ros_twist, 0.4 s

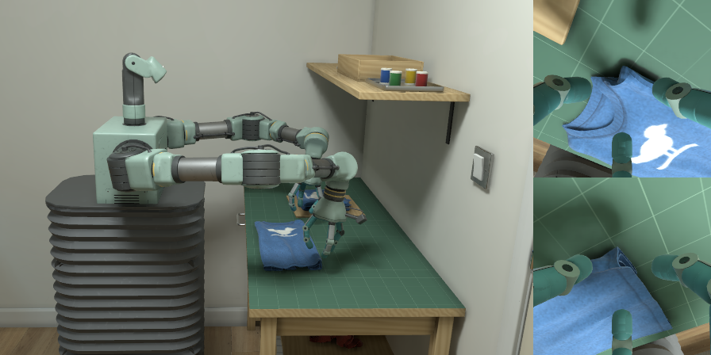R 572 -201 69, -16 -1 -99, -84 -53 14, 53, tips 0 -35 147, 30 17 147, -30 17 147. L 563 153 68, -16 0 -99, 87 -47 -14, 54, tips 0 35 146, 31 -17 146, -30 -17 146. Base. Camera 301 -1573 672, 7 96 -28, 100 -7 3

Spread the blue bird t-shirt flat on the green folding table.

right_twist: {linear: {x: -0.008, y: -0.001, z: 0.041}, angular: {x: 0.00, y: -0.12, z: 0.00}}
right_gripper: {position: 0.053}
right_thumb: {thumb_x: 0.000, thumb_y: 0.000, thumb_z: 0.000}
right_index: {index_x: 0.000, index_y: 0.000, index_z: 0.000}
right_middle: {middle_x: 0.000, middle_y: 0.000, middle_z: 0.000}
left_twist: {linear: {x: -0.010, y: 0.000, z: 0.040}, angular: {x: 0.01, y: -0.13, z: 0.00}}
left_gripper: {position: 0.054}
left_thumb: {thumb_x: 0.000, thumb_y: 0.000, thumb_z: 0.000}
left_index: {index_x: 0.000, index_y: 0.000, index_z: 0.000}
left_middle: {middle_x: 0.000, middle_y: 0.000, middle_z: 0.000}
cmd_vel: {linear: {x: 0.000, y: 0.000}, angular: {z: 0.000}}
